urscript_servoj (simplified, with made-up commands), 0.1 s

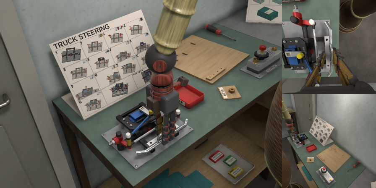R joints -51 25 41 95 1 19 -45, 341 384 946, -1 0 -100, -100 -9 1, 25. Torso joints 415. Base. Camera -200 773 1621, 68 -40 -61, -55 -83 -7
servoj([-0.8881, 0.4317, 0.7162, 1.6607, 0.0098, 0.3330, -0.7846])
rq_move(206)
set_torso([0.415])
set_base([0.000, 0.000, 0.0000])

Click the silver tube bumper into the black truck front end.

servoj([-0.8868, 0.4417, 0.7206, 1.6553, 0.0086, 0.3238, -0.7837])
rq_move(255)
set_base([0.000, 0.000, -0.0004])
